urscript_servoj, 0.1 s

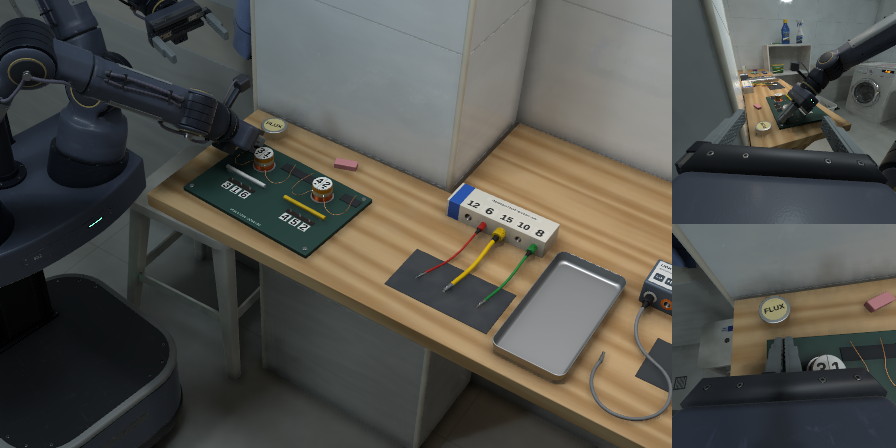R joints -56 58 -4 81 46 29 102, 348 347 878, -5 72 -70, 100 6 0, 3. L joints 22 -38 -77 131 42 84 40, 150 384 995, 97 -23 -7, -23 -97 -12, 110. Torso joints 399. Camera 1504 -781 2099, -48 57 -67, 75 66 3
servoj([-0.9688, 1.0106, -0.0769, 1.4100, 0.8111, 0.5130, 1.7800]) # right
rq_move(248) # right
servoj([0.3899, -0.6697, -1.3498, 2.2821, 0.7313, 1.4712, 0.6953]) # left
rq_move(0) # left
set_torso([0.399])

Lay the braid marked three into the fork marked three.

servoj([-0.9694, 1.0106, -0.0780, 1.4098, 0.8104, 0.5144, 1.7815]) # right
rq_move(247) # right
